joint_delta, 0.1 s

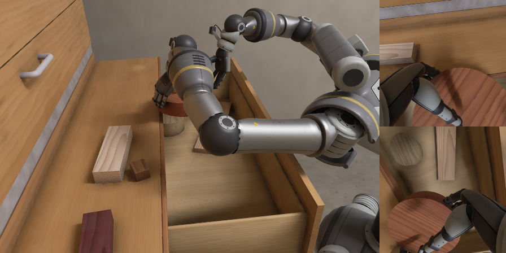R joints 155 15 -87 85 -69 68 0, 730 142 348, 29 88 -36, -12 -34 -93, 81, tips 13 -11 103, 18 90 104, 3 95 104, -11 90 102, -24 88 86. L joints -23 119 92 98 87 -90 111, 756 285 332, 22 -56 -80, -46 -78 42, 81, tips 13 11 103, 17 -91 103, 3 -92 105, -11 -90 102, -24 -88 86. Torso joints 69. Camera 77 968 796, 56 -64 -53, -77 -64 -5

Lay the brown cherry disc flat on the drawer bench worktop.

R493405486390467444544495t500501501i499486504m501464500r501495501l500500500 L462526519376524546347493t500500500i500529504m500526501r501509502
